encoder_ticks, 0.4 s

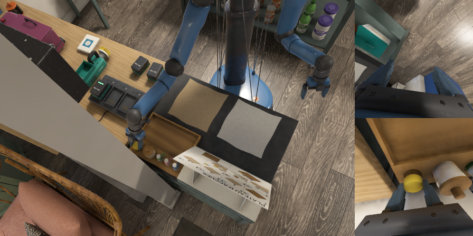R joints 40 41 52 4 -70 -9, 608 -642 920, 35 -21 -91, 52 85 1, 43. L joints 22 -8 125 6 -102 -20, 404 321 916, 26 0 -97, 0 100 0, 94. Torso joints 723. Base. Camera 1051 -235 2278, -39 -12 -91, 3 99 -14
2505,2519,2645,2094,1254,1944,43,2293,1955,3467,2111,883,1826,94,723,0,0,2048

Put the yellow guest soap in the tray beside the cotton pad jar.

2505,2519,2608,2095,1290,1942,38,2293,1955,3467,2111,883,1826,94,723,0,0,2048
